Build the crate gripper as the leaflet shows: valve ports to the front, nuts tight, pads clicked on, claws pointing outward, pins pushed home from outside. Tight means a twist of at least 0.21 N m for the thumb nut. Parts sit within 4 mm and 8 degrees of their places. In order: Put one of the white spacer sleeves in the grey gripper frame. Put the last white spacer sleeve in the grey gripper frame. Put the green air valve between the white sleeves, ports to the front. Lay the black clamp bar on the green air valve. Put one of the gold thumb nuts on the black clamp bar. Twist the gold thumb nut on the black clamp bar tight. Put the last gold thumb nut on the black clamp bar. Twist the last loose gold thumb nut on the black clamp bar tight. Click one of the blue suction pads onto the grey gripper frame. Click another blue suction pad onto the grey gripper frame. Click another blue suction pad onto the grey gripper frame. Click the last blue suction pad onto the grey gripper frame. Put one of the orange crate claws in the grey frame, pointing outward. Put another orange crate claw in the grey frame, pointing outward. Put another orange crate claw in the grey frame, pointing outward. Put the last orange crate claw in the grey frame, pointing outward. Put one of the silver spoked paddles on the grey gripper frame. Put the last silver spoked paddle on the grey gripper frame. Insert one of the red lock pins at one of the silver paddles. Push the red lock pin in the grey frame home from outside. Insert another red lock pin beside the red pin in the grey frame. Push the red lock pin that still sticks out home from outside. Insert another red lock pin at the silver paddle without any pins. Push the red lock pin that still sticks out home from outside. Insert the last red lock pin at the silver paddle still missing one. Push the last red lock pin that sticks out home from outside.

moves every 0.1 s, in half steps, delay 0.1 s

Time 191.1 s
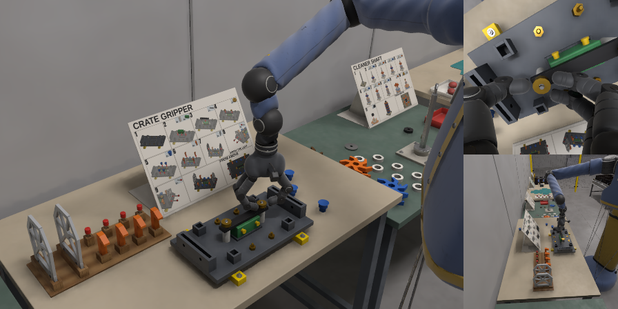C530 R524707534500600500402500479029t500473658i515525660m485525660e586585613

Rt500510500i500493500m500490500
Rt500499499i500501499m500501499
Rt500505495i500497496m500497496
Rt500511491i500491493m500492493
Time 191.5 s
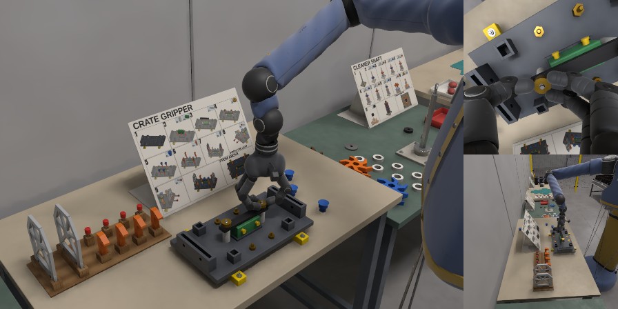C530 R524706534500600500402500479017t500479659i515519660m485519661e586585613

Rt500512492m500491494
Rt500514493i500488495m500487495
hold
hold
Ri500488494
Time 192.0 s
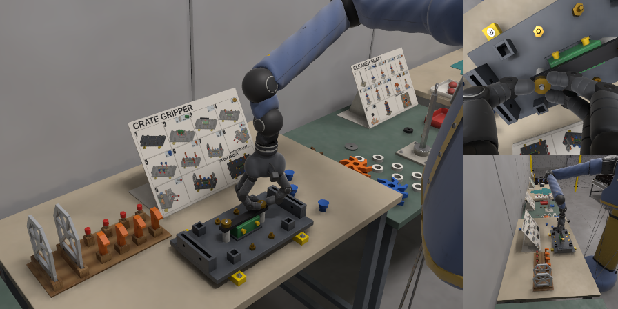C530 R524707534499600500402499479016t500480658i515518659m485518660e586585613

Rt500515492m500487493
R502498498500510500500
R502498498500524498500e502498502
R502498498500540498500
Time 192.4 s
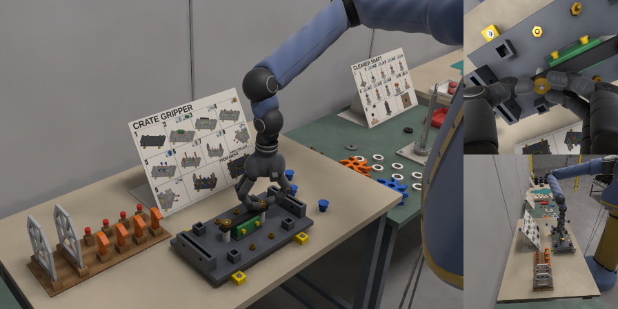C530 R524707534499600500401499484015t500480658i515517660m485518660e586585613

R502498498500550500500
R502498498500538500500
R502498498502518500500
R500498500
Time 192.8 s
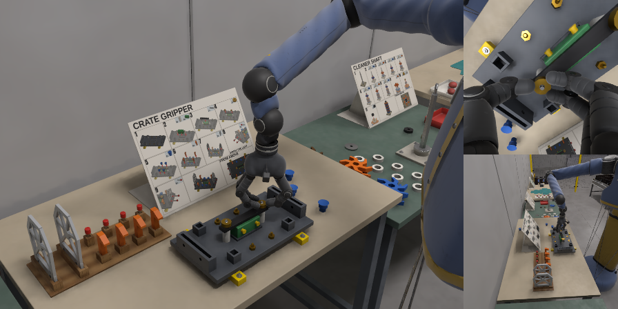C530 R524707533500600500401500510016t500480658i515517660m485520660e586585613

hold
R500498500500504500500
R500498500500514500500
R500498500500526498500
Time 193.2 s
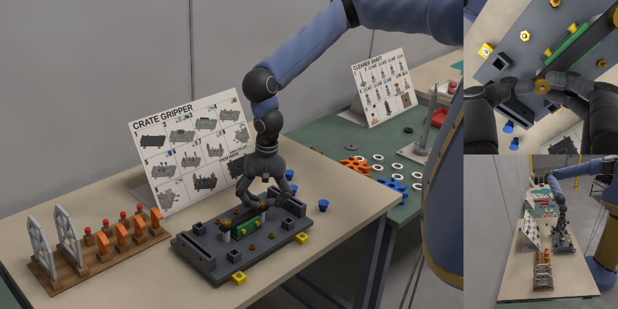C530 R524707533499600500401499513016t500480658i515516660m485520660e586586613

R500498500500532498500e505498503
R500498502500534500500
R502498502500526500500
Ri500492495m500483491
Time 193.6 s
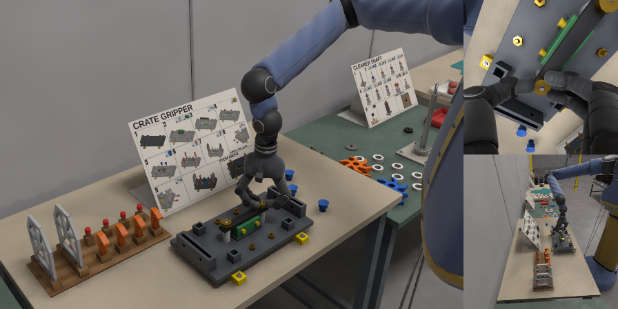C530 R523707533500600500406500533014t500480658i515514659m485520660e585586613

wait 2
Rt500508496i500496497m500490495
Rt500501499i500499499m500498499
R503496504500502502500t500499500i500501500m500501500
Rt500497500i500503500m500502500
Rt500496500i500504500m500503500
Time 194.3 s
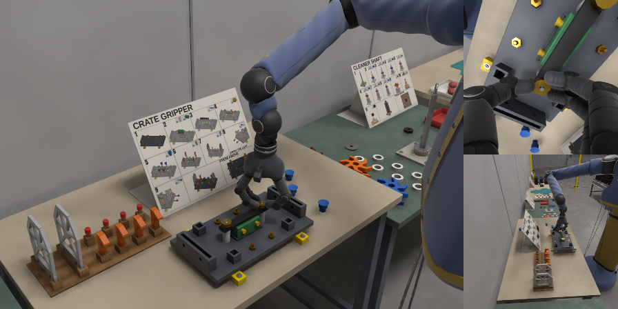C530 R523706533500600500407500536016t500479658i515514659m485521661e585586613

Rt500494500i500510500m500506500
Ri500512500
Ri500513501m500502500
Rt500499501i500506501
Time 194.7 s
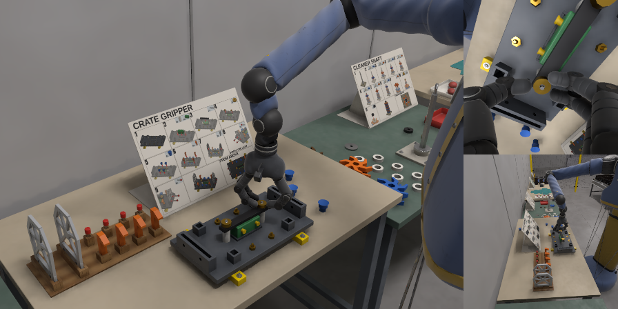C530 R524706534500600500407500536028t500474658i515522659m485526661e586586613

Ri500501501
Ri500498500m500499499
Ri500498500
hold
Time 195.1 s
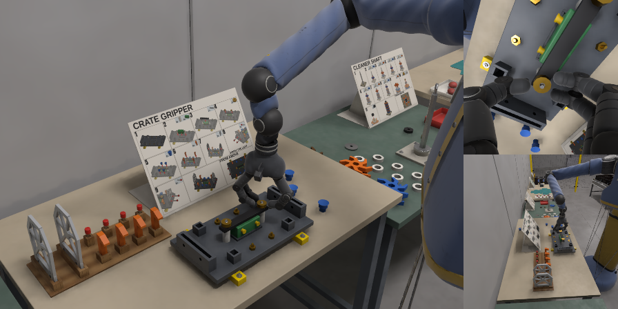C530 R524706534500600500407500536031t500473659i515527660m485526661e586586613

R502498498
hold
R502490498
R502472498e503480505
R501456496e497458507
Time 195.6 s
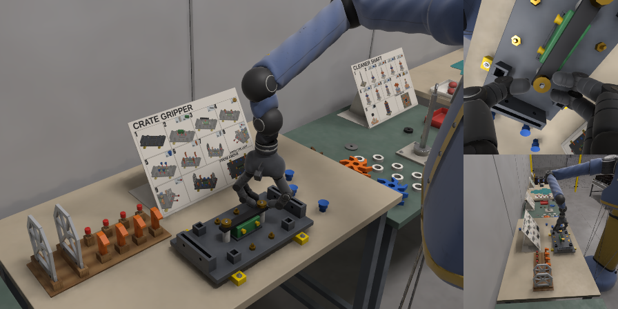C530 R524705534500600500407500536031t500473659i515526660m485526660e586586613

R499452496e495450507
R502460498e501464506
R502478498
hold
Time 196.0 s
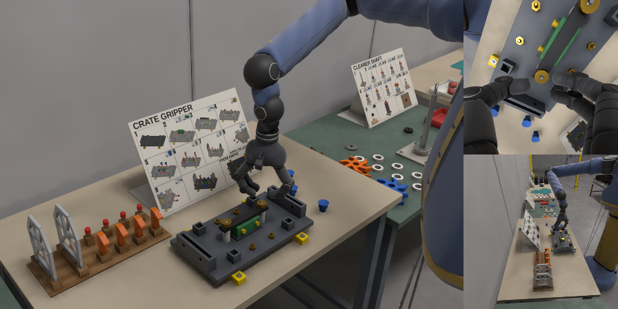C530 R524697534500600500407499536031t500473659i515526660m485526660e585577614

hold
hold
Rt500498502i500501502m500502502
Rt500488510i500512510m500512510
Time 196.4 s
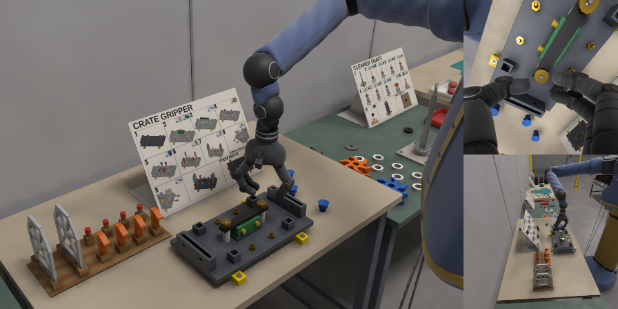C530 R524697534500600500407500536031t500473659i515526660m485526660e584577614

Rt500468518i500534519m500535519
Rt500448517i500552517m500553517
Rt500453509i500547509m500547509
hold
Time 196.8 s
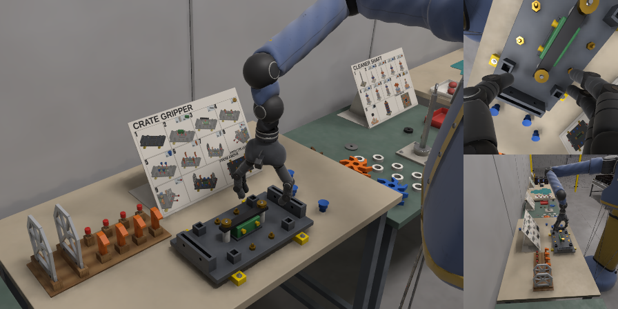C530 R524697534500600500407500536112t500433679i515567680m485568680e584577614

Rt500483497i500516497m500515497
Rm500507498
hold
hold
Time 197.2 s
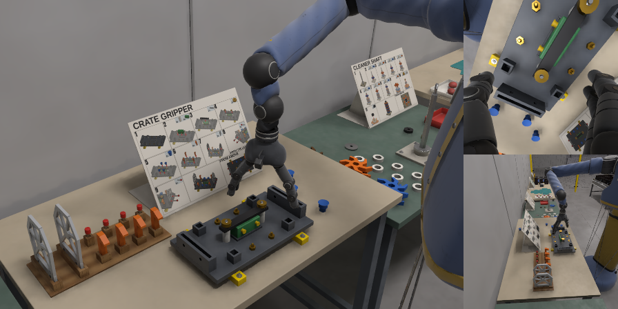C530 R524697534500600500407500536152t500409677i515590678m485589678e584577614

R502480498t500507500i500493500m500493500e503474505
R504464499t500513500i500488500m500488500e504454507
R505456503t500512500i500488500m500488500e512456510
R508460509t500510500i500489500m500489500
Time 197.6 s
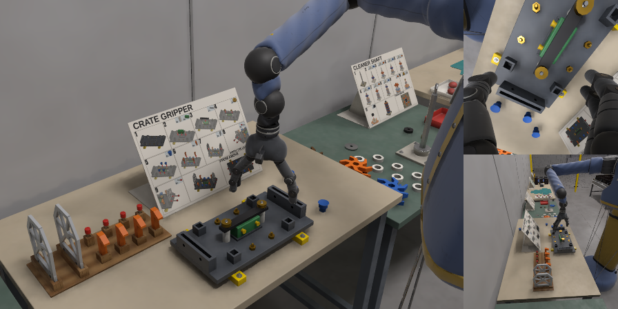C530 R524693534500600500407500536141t500417677i515581678m485580679e584572614

R513466516t500507500i500489500m500489500
R517470523500498500500t500506500i500489500m500489500e535472511
R520480527t500506500i500489500m500489500e538462515
R520488529t500506500i500489500m500489500e542472514
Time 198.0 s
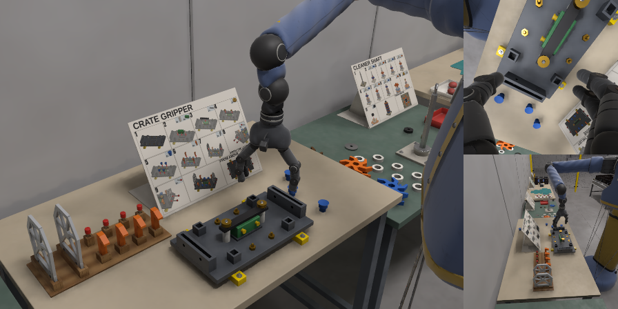C530 R527686539500600500407499536118t500427677i515568678m485567678e589566617

R522496530t500507500i500488500m500489500
R523502534500498500500t500508500i500488500m500489500
R523508532t500509500i500488500m500489500
R521508532t500509500i500488500m500488500
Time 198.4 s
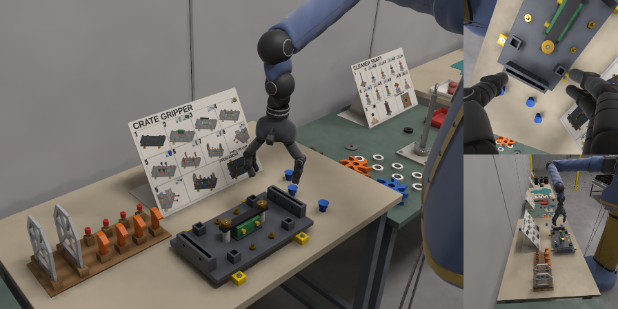C530 R531686546499600500406500535097t500435677i515554678m485555678e598563619

R521508530t500509500i500488500m500488500
R522508530502498500500t500509500i500488500m500488500
R522508530t500509500i500488500m500488500
R522508530t500510500i500488500m500488500
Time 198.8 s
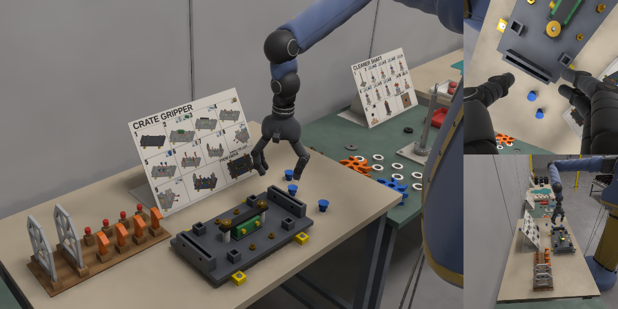C530 R536689553500600500406500534072t500446677i515540678m485541678e607564621

R522508530t500511500i500495500m500494500
R521508530500498502500t500512500i500495500m500495500
R521508532t500512500e550498506
R522508530t500501500i500498500
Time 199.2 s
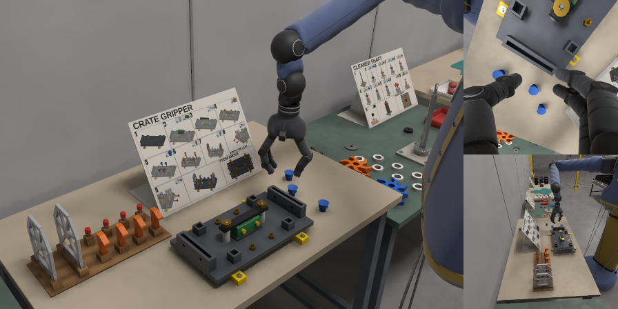C530 R540691560499600500406499533050t500459677i515532678m485532678e616565622

R521508530t500507498i500494498m500494498
R522510530502498500500t500505500i500500499m500499500
R522510530t500508498i500496499m500496499
R522510528500498500500t500511497i500493498m500493498
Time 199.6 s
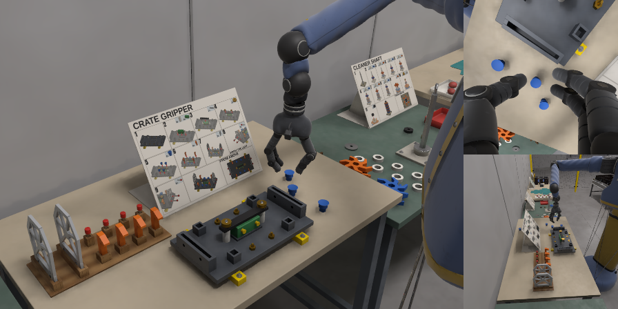C530 R545694567499600500405499532040t500466676i515528677m485528678e625565623

R520514529t500501500i500502501m500502500
R520518529m500504501
R517522525
R517524521
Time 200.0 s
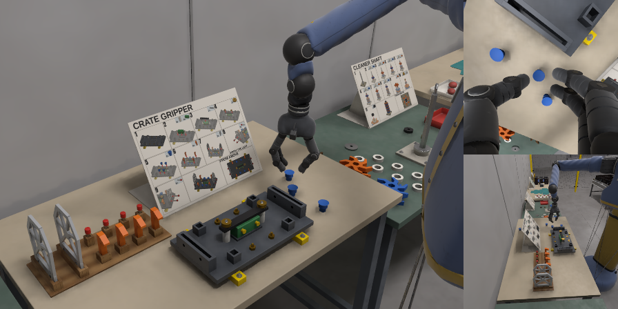C530 R549698574499600500405499532037t500469676i515529678m485529678e632566623

R514528518500498502500
R511530516
R511532512
R508536509
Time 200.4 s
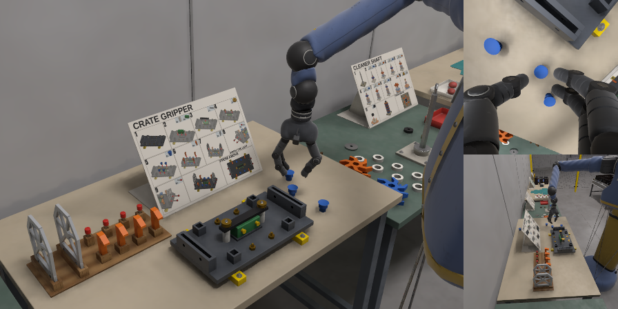C530 R551704578499600500405499531039t500468676i515530678m485530678e636567623

R505536503
R502534500
R502520498
R502504498
